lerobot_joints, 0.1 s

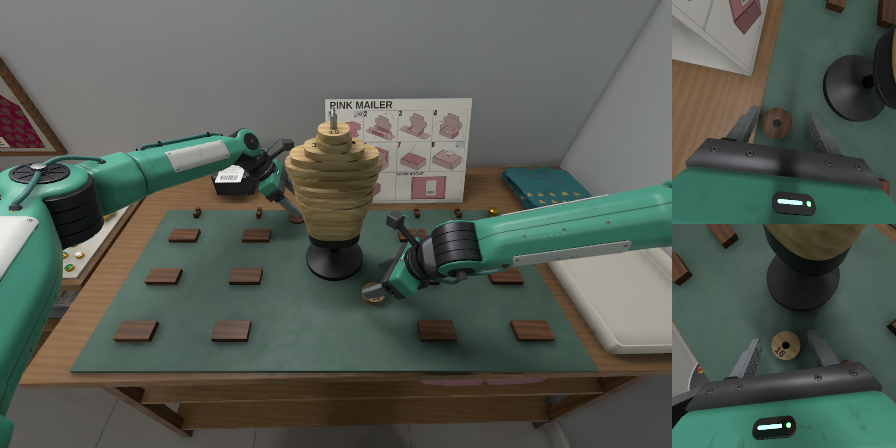R joints 101 44 -123 124 -121 32 35, 510 -86 871, 29 50 -81, 87 -50 0, 69. L joints 86 24 -104 54 131 -61 110, 766 108 868, -1 -57 -82, -100 -4 4, 74. Torso joints 602. Base. Head 0 44. Camera 139 0 1397, 72 0 -70, 0 -100 0
{"right_j1.pos": 100.7, "right_j2.pos": 43.6, "right_j3.pos": -123.4, "right_j4.pos": 123.9, "right_j5.pos": -120.6, "right_j6.pos": 32.3, "right_j7.pos": 35.1, "right_grip.pos": 63, "left_j1.pos": 86.3, "left_j2.pos": 23.5, "left_j3.pos": -104.1, "left_j4.pos": 54.4, "left_j5.pos": 130.9, "left_j6.pos": -61.0, "left_j7.pos": 110.3, "left_grip.pos": 67, "t1.pos": 602.0, "forward.pos": 0.0, "left.pos": 0.0, "turn_left.pos": 0.0, "pan.pos": 0.2, "tilt.pos": 43.9}

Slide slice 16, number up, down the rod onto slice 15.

{"right_j1.pos": 96.9, "right_j2.pos": 43.2, "right_j3.pos": -122.7, "right_j4.pos": 122.8, "right_j5.pos": -124.5, "right_j6.pos": 32.3, "right_j7.pos": 36.5, "right_grip.pos": 63, "left_j1.pos": 86.3, "left_j2.pos": 23.5, "left_j3.pos": -104.1, "left_j4.pos": 54.3, "left_j5.pos": 130.9, "left_j6.pos": -61.0, "left_j7.pos": 110.3, "left_grip.pos": 67, "t1.pos": 602.0, "forward.pos": 0.0, "left.pos": 0.0, "turn_left.pos": 0.0, "pan.pos": 0.3, "tilt.pos": 43.9}
